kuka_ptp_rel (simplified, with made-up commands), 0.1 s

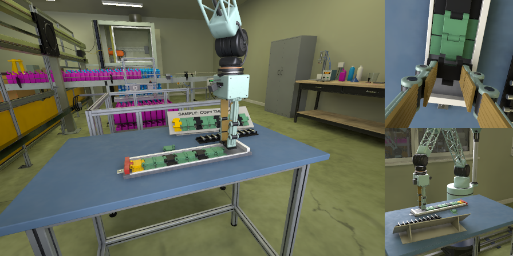R joints 58 34 104 0 42 32, 433 -634 63, 0 0 -100, 100 0 0, 41. Torso joints 27. Camera -152 -304 324, 91 -29 -31, -31 -95 -3

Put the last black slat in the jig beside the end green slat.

PTP_REL {A1 -0.01, A2 0.23, A3 0.27, A4 0.01, A5 -0.54, A6 0.00}
GRIP(30.4)
